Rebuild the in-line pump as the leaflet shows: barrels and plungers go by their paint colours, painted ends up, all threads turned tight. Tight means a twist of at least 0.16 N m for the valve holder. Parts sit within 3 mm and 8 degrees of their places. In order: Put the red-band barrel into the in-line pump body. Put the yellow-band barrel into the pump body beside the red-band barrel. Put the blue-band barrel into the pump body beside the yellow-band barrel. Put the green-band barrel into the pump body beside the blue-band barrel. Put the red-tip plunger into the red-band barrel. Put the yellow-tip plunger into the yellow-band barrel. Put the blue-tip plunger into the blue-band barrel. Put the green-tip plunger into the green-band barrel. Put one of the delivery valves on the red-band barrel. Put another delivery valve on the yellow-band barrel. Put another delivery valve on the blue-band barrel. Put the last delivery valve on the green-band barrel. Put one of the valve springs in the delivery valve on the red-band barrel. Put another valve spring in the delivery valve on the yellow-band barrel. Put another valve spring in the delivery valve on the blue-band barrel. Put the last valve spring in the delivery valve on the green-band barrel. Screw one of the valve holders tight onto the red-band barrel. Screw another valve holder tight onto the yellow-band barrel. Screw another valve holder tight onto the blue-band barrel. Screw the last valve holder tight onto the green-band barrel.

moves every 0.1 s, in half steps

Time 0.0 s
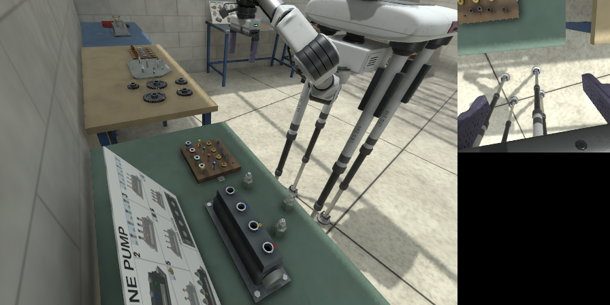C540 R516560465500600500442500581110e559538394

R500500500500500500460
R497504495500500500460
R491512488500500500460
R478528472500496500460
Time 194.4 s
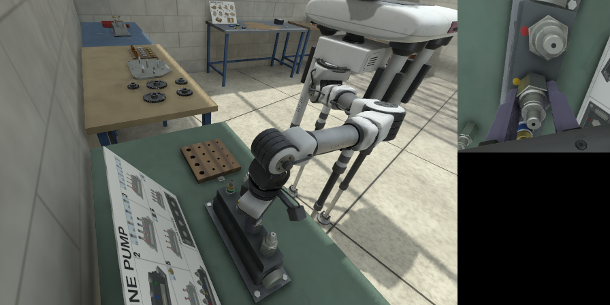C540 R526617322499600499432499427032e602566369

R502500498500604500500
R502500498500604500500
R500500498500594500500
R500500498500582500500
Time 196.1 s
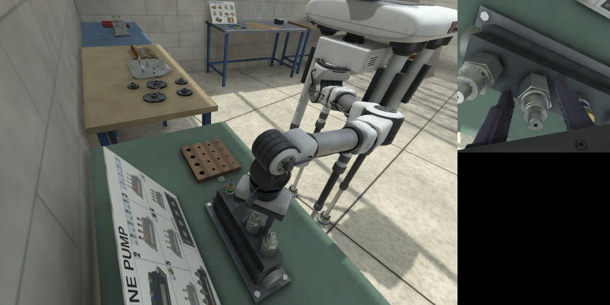C540 R526617322499600500409500541049e602569369

R498496502
R500482500
R500466500
R500448502
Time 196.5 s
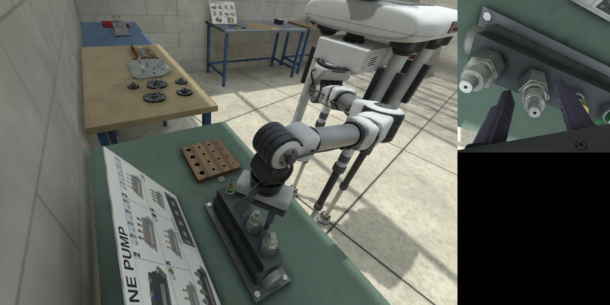C540 R526612322499600500409499541049e602567369

R499444512500496500500
R503456531500482500500
R503472548500470500500
R504486556500464500500
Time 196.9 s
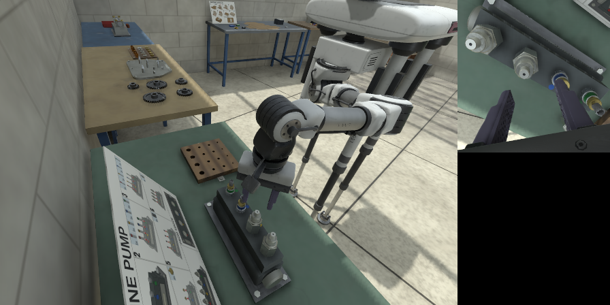C540 R526603330499600499404499526049e604562370

R503496560500462500500
R503502560500460500500
R503506558500460500500
R503508560502462500500
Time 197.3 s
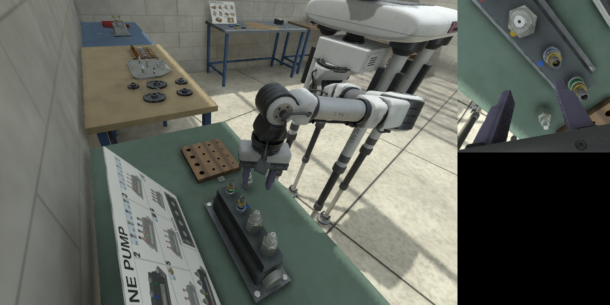C540 R527604343499600499400499497049e611559371

R503510558502462500500
R501512558502462500500
R503514558500462498500
R503518558500462498500
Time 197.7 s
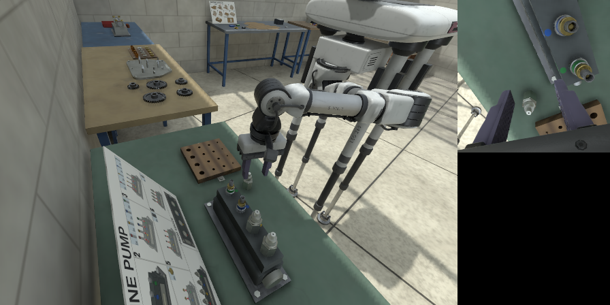C540 R527607356500600499405500469049e615558372

R504520556502460500500
R504522554502460500500
R502524554500462500500
R502528554500462500500
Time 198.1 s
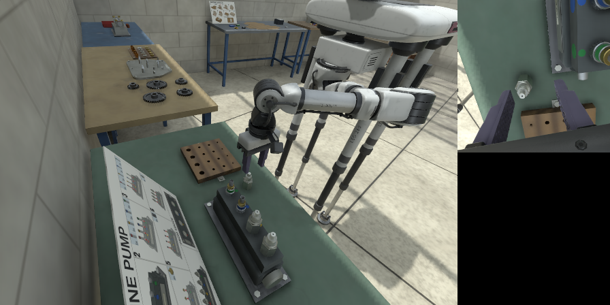C540 R528612368500600499418499442049e617556373

R503532552500462500500
R501536548500462500500
R501540541502462500500
R503546533502466500500
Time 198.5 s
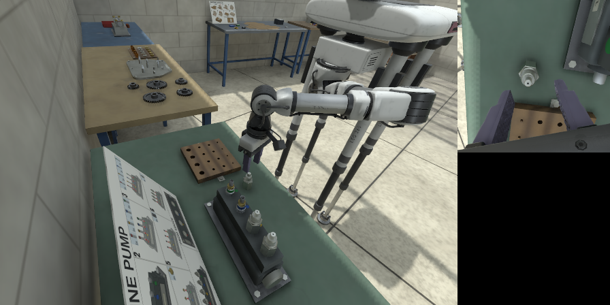C540 R528620377500600499436500424049e617556373

R503544523500474500500
R501534513500486500500
R499522504
hold
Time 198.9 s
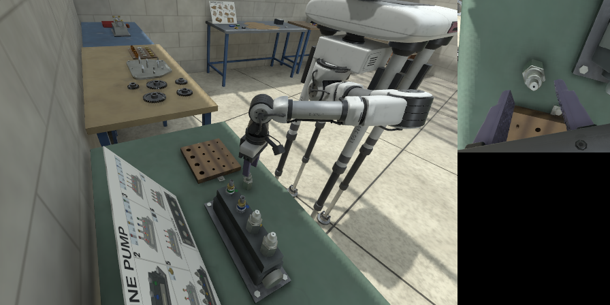C540 R528628380500600500446500416049e617558372

R500502500
R500500500
hold
R500504500
R500512500
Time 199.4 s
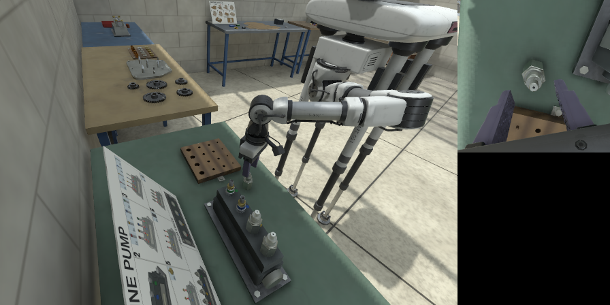C540 R528628380500600500445500416049e617558372

R500526500500502500500
R500544500
R500552500500502500500
R500552500
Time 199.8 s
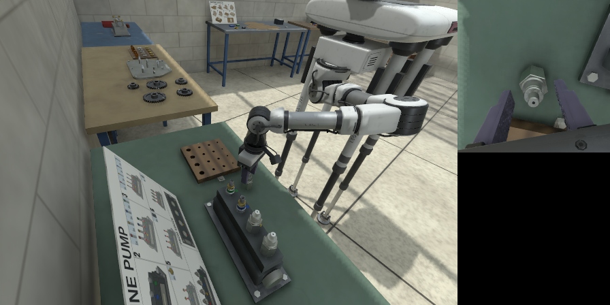C540 R528636380500600500444500417049e616562371

R500544500
R500532500
R502518500
R500506500
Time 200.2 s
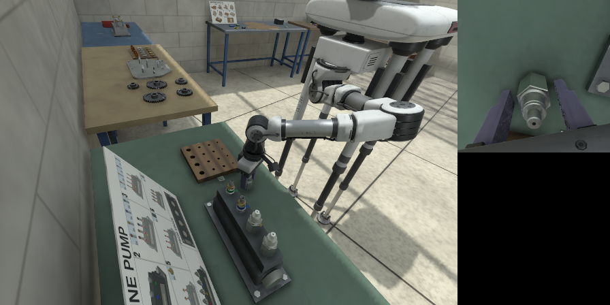C540 R528644380500600500444500417049e615566370

hold
hold
R500500500500500500471
hold
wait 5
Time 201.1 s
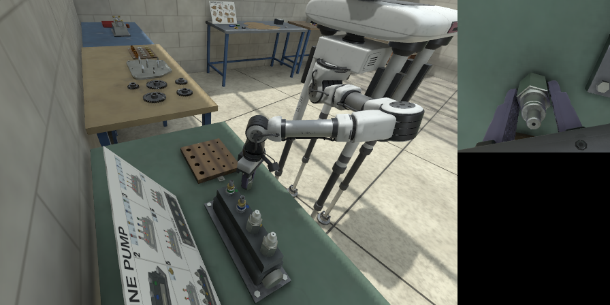C540 R528644380500600500444500417032e615566370

hold
hold
R500490500
R498476498
R498460491500488500500
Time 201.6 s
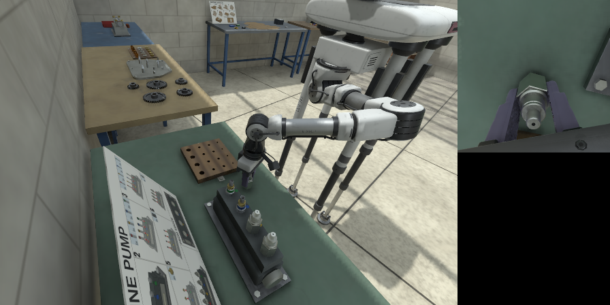C540 R528642380500600500444500417032e615565370

R497448485500472500500
R497446479500464500500
R494448474500462500500
R493452470500462500500
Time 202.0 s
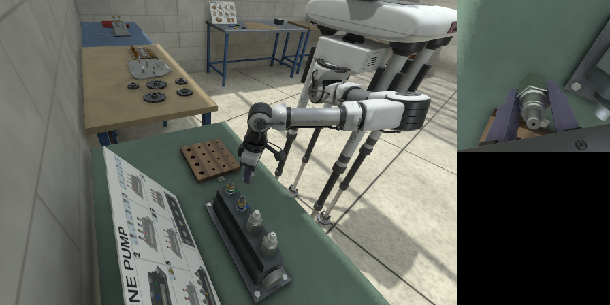C540 R527630375500600500466500406032e616559372

R492454465500462500500
R492456463500462500500
R492456463500462500500
R490458461498462500500e492502498
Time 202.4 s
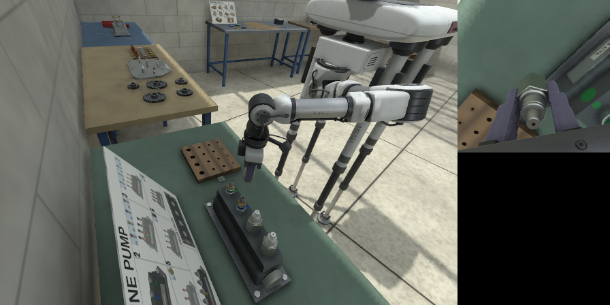C540 R526622369500600500491500400032e615554374

R489460458498462500500e491514494
R489462458500462500500
R491462457500462500500
R491464457500462500500
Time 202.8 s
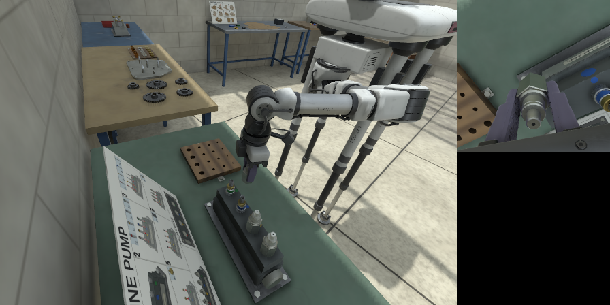C540 R523612359500600500523500403032e612554373

R489464457500462500500
R488466454500462500500
R488466454498462500500e477496501
R490468453498460500500e477512495
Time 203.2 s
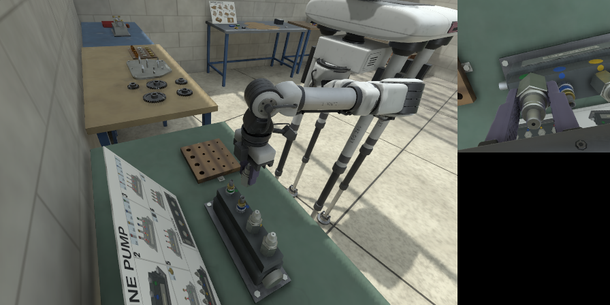C540 R521604349500600500550500414032e607551374

R489472450500462500500e472510496
R489480450500466500500e471502500
R490486455498472500500
R493498468498482500500
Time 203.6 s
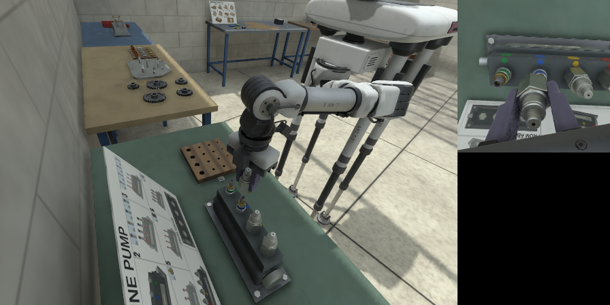C540 R519599338499600500571500430032e601553373

R496508483
R497510495
R500504500
hold
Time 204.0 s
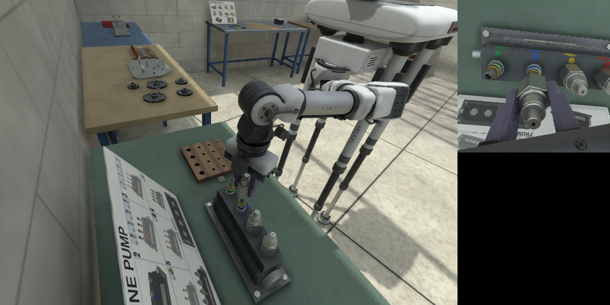C540 R518601336500600499573500432032e600554373

hold
R500512500
R498526500
R498538500
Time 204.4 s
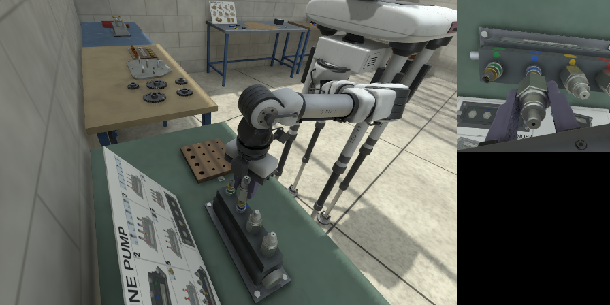C540 R518604336500600499573500432032e600555372

R500544502
R502540500
R500532500
R500522500
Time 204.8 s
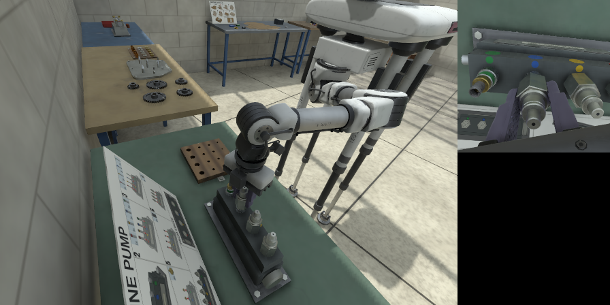C540 R518612336500600499573500432032e601559371

R500518500
R500514500
R500512500
hold
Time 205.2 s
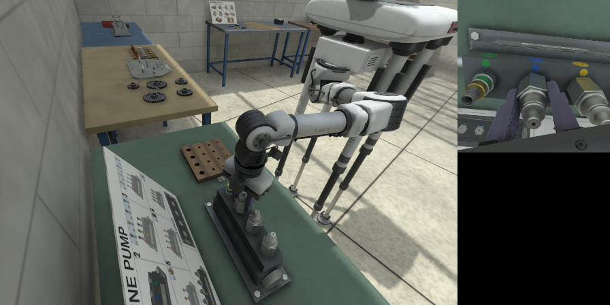C540 R518616336499600499573500432032e601560371

hold
R500504500500542500500
R500504500500584500500
R500504500500598500500
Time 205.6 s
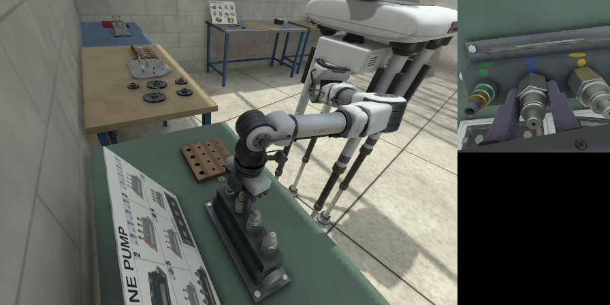C540 R518616336500600499550500413032e601561370

R500504500500600500500
R500504500500600500500
R500504500500600500500
R500504500500600500500
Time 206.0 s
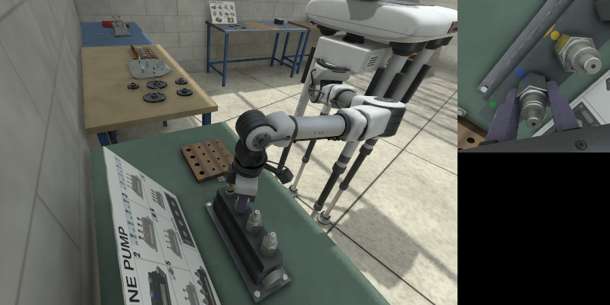C540 R518616336500600499478499402032e601564370

R500504500500600500500
R500504500500602500500
R500504500502602500500
R500504500502600500500
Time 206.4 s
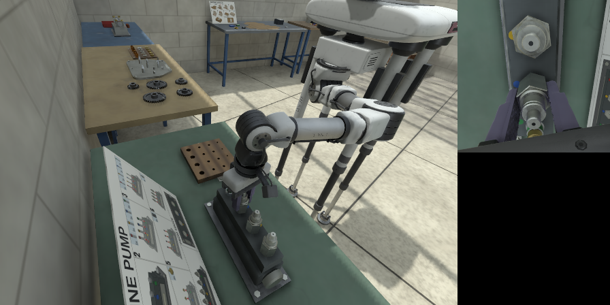C540 R518616336499600499417499444032e601566369

R500504500500600500500
R500504500500600500500
R500504500500600500500
R500504500500602500500
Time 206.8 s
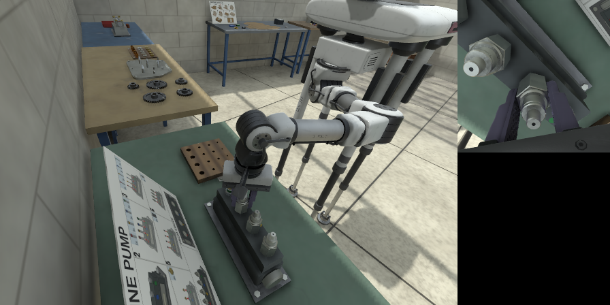C540 R518616336499600499401499514032e601568369

R500504500500602500500
R500504500500600500500
R500504500500594500500
R500504500500560500500
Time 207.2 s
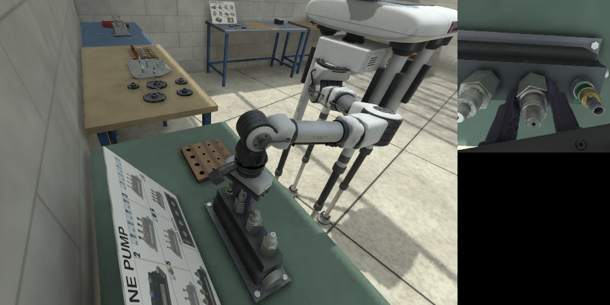C540 R518616336499600499436500577032e601570369

hold
hold
hold
R500500500
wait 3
R500500500500500500512
hold
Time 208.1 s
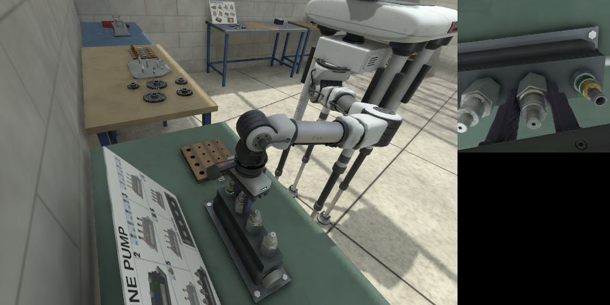C540 R518616336499600499443500582032e601570369

hold
hold
hold
hold
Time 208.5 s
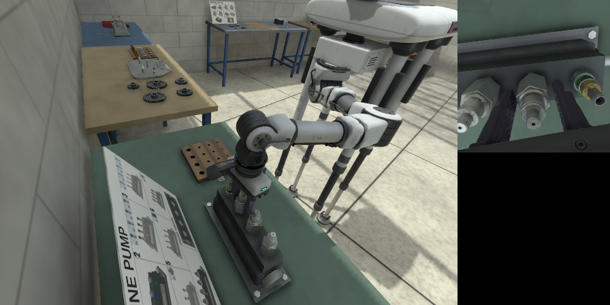C540 R518616336499600499443500582044e601570369

R500502500500484500500
R500502500500444500500
R500502500500408500500
R500502500500394500500
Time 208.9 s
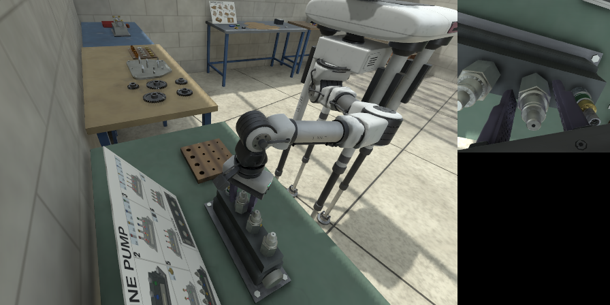C540 R518616336499600499411500546044e601569369

R500500500500394500500
R500500500502394500500
R500500500502394500500
R500500500500392500500
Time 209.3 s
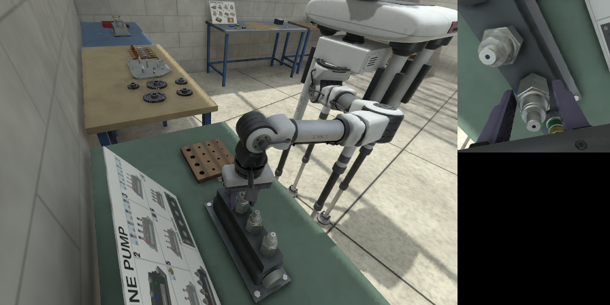C540 R518616336499600500405499469044e601567369

R500500500500392500500
R500500500500394500500
R500500500500394500500
R500500500500392500500
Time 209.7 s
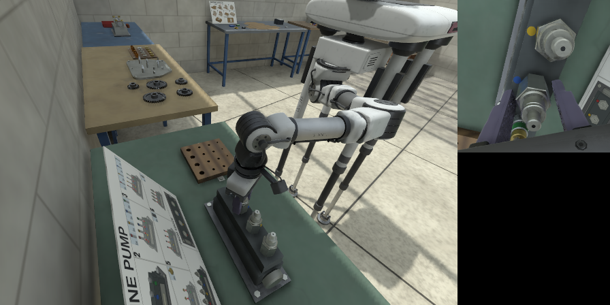C540 R518616336499600499457499410044e601565370

R500498500500392500500
R500500500500394500500
R500500500500394500500
R500500500500394500500
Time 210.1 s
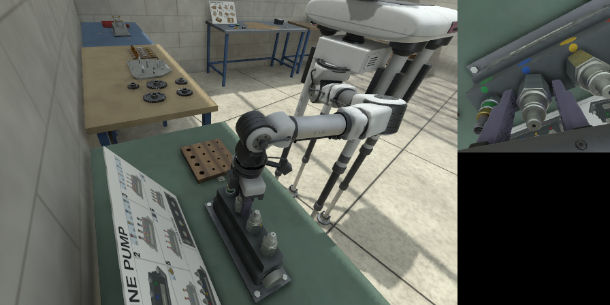C540 R518616336499600499535500406044e601562370

R500500500500394500500
R500500500500392500500
R500498500500392500500
R500500500500394500500
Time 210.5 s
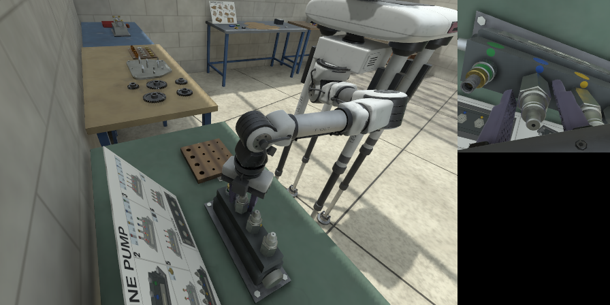C540 R518616336499600499592501461044e601559371

R500500500500394500500
R500500500500394500500
R500500502500392500500
R500500500500392498500
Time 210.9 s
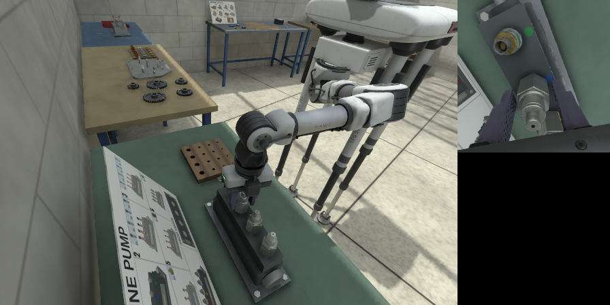C540 R518616336499600499592501539044e601555372

R498498500500394500500
R500500500500394500500e500500500
R502500500500410500500
R500500500500450500500
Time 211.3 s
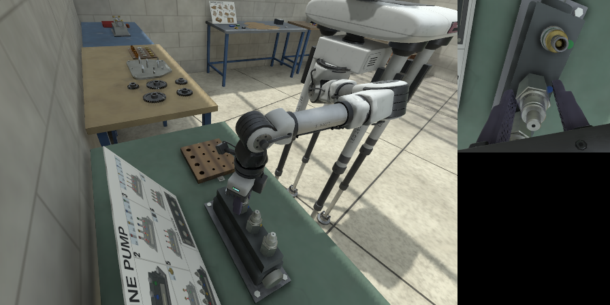C540 R518616336499600499549501587044e600553373

hold
R500500500
hold
hold
R500500500500500500476
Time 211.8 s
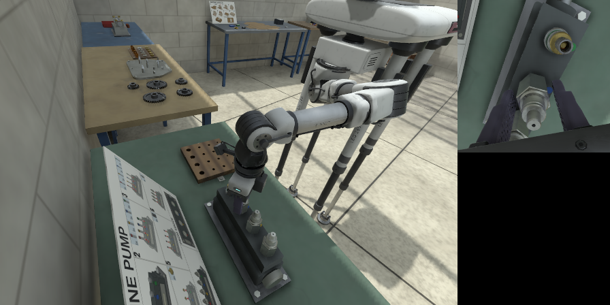C540 R518616336499600499543501590044e600553373

hold
hold
hold
hold
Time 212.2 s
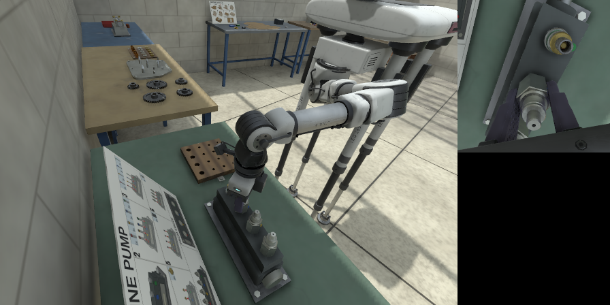C540 R518616336499600499543501590032e600553373

hold
R500500500500504500500
R500500500500536500500
R500500500500578500500
R500500500500600500500
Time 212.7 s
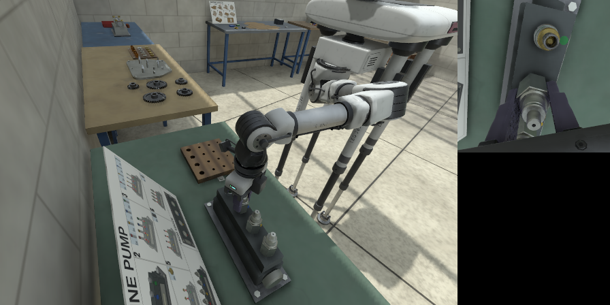C540 R518616336499600499567501574032e600554373

R500500500500606500500
R500500500500606500500
R500500500500606500500
R500500500500606500500
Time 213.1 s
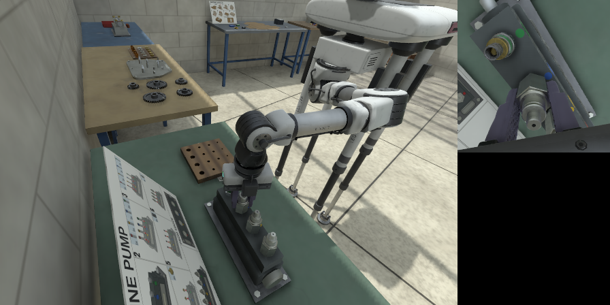C540 R518616336499600499600501504032e601558371

R500500500500606500500
R500500500500606500500
R500500500500608500500
R500500500500608500500
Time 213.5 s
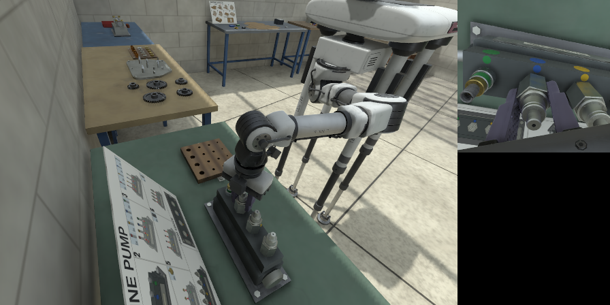C540 R518616336499600499572500431032e601561370

R500500500500606500500
R500500500500606500500
R498500500500606500500
R498500500500606500500
